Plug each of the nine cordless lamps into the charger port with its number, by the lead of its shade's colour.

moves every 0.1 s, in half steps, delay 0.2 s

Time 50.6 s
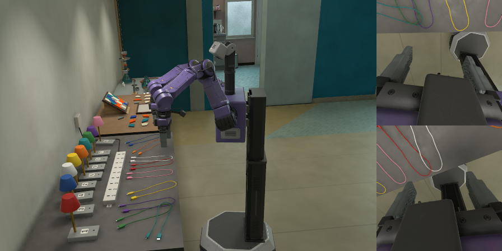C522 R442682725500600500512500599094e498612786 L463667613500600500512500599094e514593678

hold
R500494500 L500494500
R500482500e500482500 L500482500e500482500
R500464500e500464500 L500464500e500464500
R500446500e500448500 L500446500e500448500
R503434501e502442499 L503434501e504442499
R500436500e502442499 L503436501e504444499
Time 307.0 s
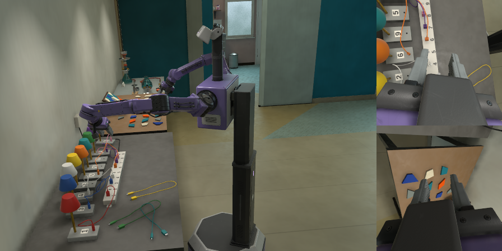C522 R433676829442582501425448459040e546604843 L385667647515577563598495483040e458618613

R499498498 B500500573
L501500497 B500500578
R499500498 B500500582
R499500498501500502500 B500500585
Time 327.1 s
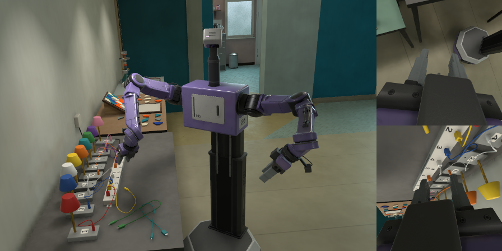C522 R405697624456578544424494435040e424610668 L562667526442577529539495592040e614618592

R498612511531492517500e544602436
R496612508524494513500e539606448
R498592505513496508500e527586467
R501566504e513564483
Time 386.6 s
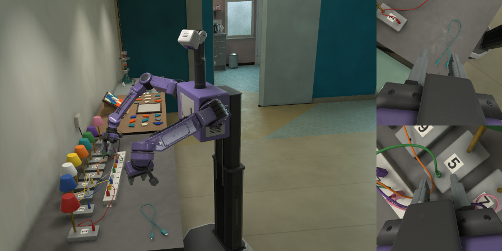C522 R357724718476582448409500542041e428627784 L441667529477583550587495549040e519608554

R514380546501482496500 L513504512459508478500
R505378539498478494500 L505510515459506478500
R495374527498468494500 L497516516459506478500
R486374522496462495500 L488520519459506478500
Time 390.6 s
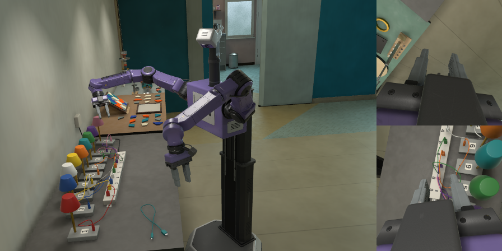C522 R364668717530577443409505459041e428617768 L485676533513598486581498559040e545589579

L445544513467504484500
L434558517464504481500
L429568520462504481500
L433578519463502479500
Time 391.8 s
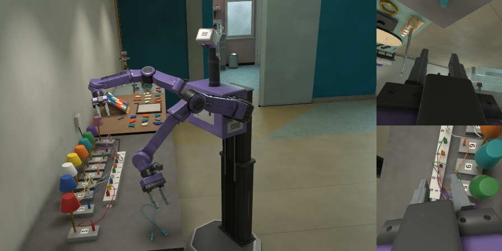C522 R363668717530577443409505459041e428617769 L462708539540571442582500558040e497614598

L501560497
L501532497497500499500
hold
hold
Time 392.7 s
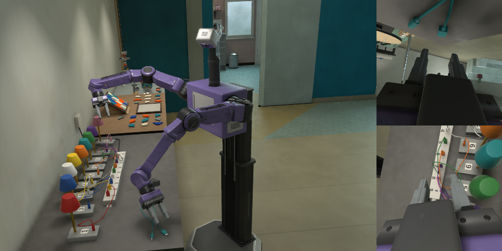C522 R363668717530577443409505459041e428617768 L460725539545564437582500558040e492633599

L507554491
L504544494
L503532497
L502518499
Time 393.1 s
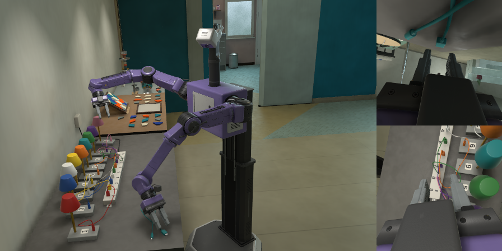C522 R363668717530577443409505459041e428617768 L461732537544565438581500558031e492639599

L500510500
hold
hold
hold
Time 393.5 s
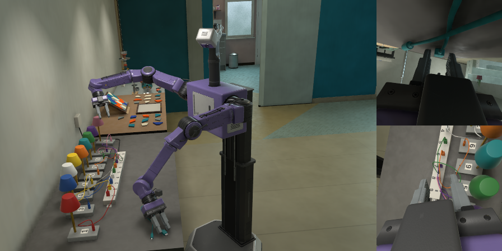C522 R363668717530577443409505459041e428617768 L462736537544565438581500558031e493644599

L500500500500500500469
hold
hold
hold
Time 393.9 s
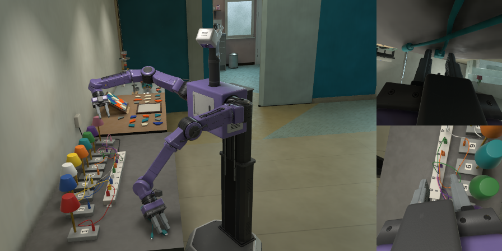C522 R363668717530577443409505459041e428617768 L462737537544565438581500558016e493644599

L500496500
L501476502
L499448503
L496412506501500504500
L492382507500500506500
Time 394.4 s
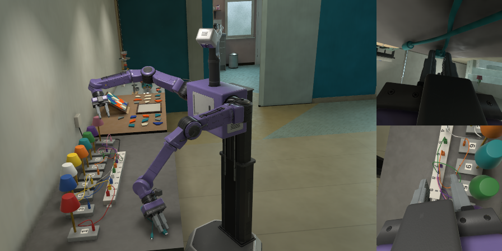C522 R363668717530577443409505459041e428617768 L462735537544565438582500558016e493643599

L489364512501502510500e515366506
L486358515499502511500
L485358518502502512500
L481358519503502514500
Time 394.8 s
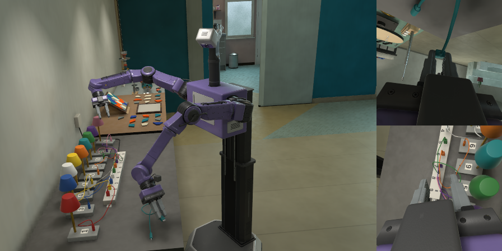C522 R363668717530577443409505459041e428617768 L460716538541566437582504557016e493626600

L480358522503502516500
L479358524503502516500
L479360526503502516500e551408518
L478360527503504516500e555416517
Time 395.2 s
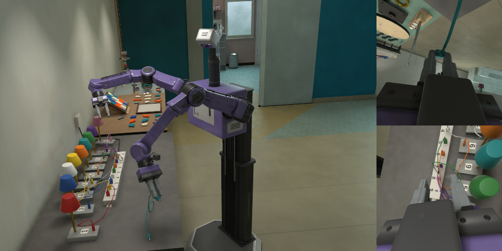C522 R363668717530577443409505459041e428617768 L457693542534570437582510556016e498605603

L478360527503504516500e556424516
L478362529505504515500e555434519
L479362531506504513500e553442518
L480362533506506513500e551448518
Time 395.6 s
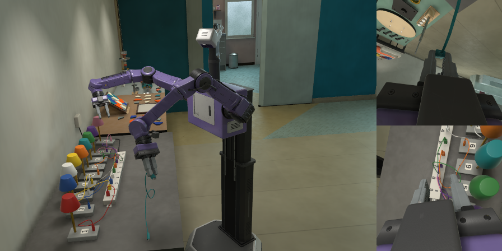C522 R363668717530577443409505459041e428617768 L453670546526574438583517554016e507591606

L478362535506506513500e548456517
L480362539508506512500
L480364541510506511500
L481364543512508511500
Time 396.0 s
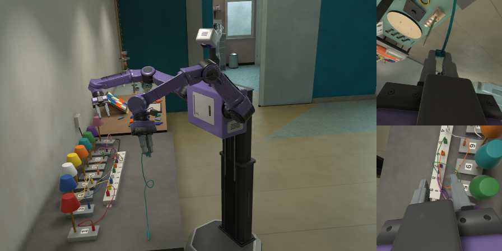C522 R363668717530577443409505459041e428617768 L450647552518578440583521552016e516581609

L482366544512510511500
L481366549514510510500
L482368553516510509500
L482370557518510511500
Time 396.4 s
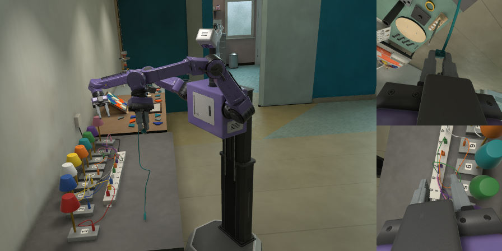C522 R363668717530577443409505459041e428617768 L446625559510583445584523550016e521577612

L483376567524512513500
L486386575526514514500
L488414576530514513500
L492444568530512513500
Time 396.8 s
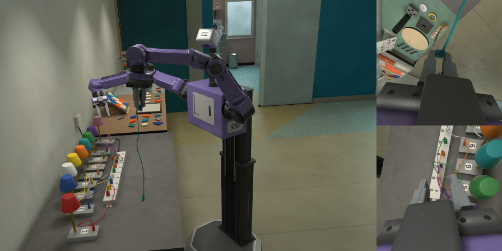C522 R363668717530577443409505459041e428617768 L443603569501589454585523547016e522576614

L495474546
hold
hold
hold
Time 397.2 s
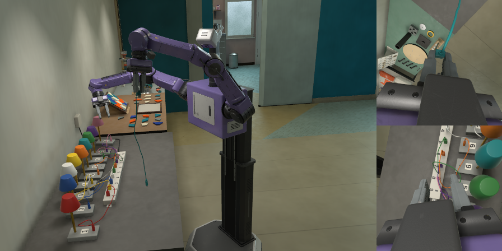C522 R363668717530577443409505459041e428617768 L442594579493594467587522545016e521576615

hold
hold
hold
hold
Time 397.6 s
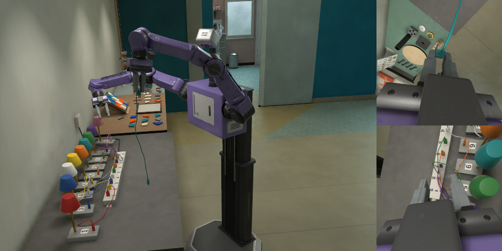C522 R363668717530577443409505459041e428617768 L442594580493594468587522545016e521576615

hold
hold
hold
hold
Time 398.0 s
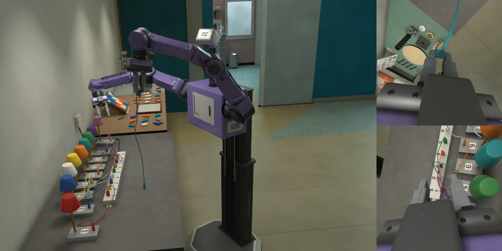C522 R363668717530577443409505459041e428617768 L442594580493594468587522545016e521576615

hold
hold
hold
hold
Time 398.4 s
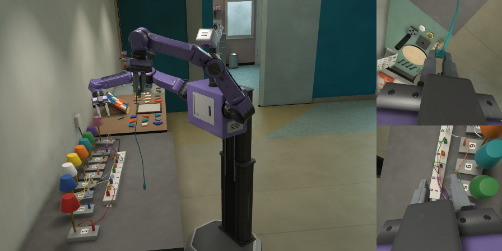C522 R363668717530577443409505459041e428617768 L442594580493594468587522545016e521576615

hold
hold
hold
hold
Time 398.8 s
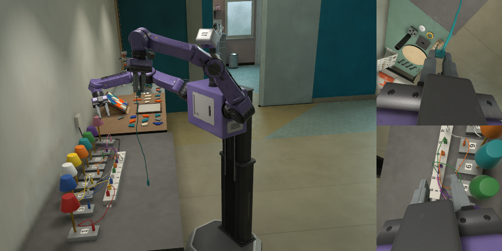C522 R363668717530577443409505459041e428617768 L442594580493594468587522545016e521576615

hold
hold
hold
hold
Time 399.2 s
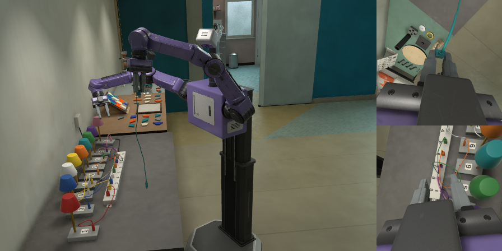C522 R363668717530577443409505459041e428617768 L442594580493594468587522545016e521576615

hold
hold
hold
hold
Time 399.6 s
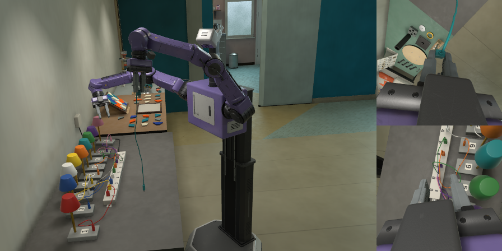C522 R363668717530577443409505459041e428617768 L442594580493594468587522545016e521576615

hold
hold
hold
hold
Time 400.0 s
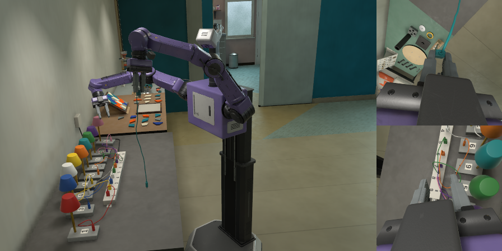C522 R363668717530577443409505459041e428617768 L442594580493594468587522545016e521576615

hold
hold
hold
hold
